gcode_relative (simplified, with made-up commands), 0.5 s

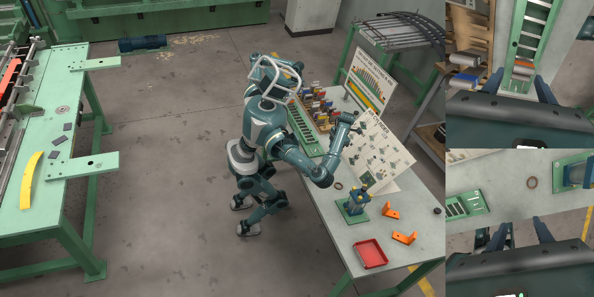R 290 -321 1091, -1 0 -100, 0 -100 0, 54. L 335 306 978, 1 1 -100, -100 0 -1, 64. Base. Camera -487 -1217 2229, 14 67 -73, 98 -22 -1

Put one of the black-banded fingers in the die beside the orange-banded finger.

T2 G91 G1 X96.3 Y6.3 Z-4.6 A-0.6 B0.3 C0.0 S63.8
